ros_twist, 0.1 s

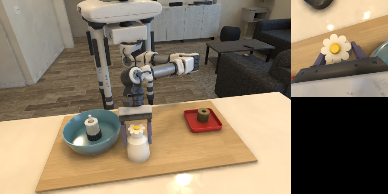R 808 -192 988, 56 -18 -81, -31 -95 -1, 72. Camera 1258 -332 1450, -79 31 -52, 39 92 -4

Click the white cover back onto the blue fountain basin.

twist: {linear: {x: 0.000, y: -0.004, z: 0.049}, angular: {x: 0.00, y: 0.00, z: 0.00}}
gripper: {position: 0.060}
